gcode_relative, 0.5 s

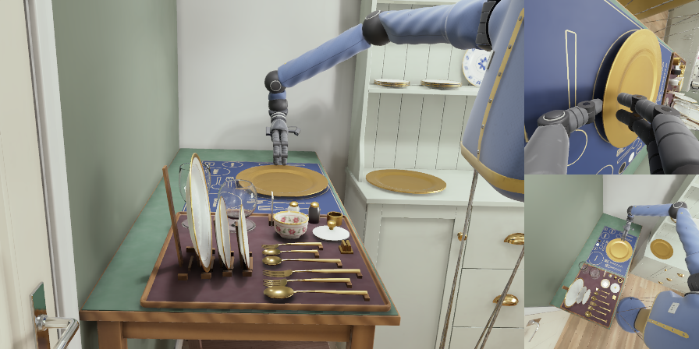R 680 -628 42, -14 68 -72, -14 70 70, 22, tips 0 -26 178, 15 19 177, -15 19 177. Base. Camera 475 1109 510, 15 -95 -28, -99 -16 3

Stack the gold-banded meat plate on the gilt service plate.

G91 G1 X6.1 Y-6.1 Z38.9 A-1.3 B-0.1 C1.9 S23.9
M100 (thumb) 0.0 2.1 0.2
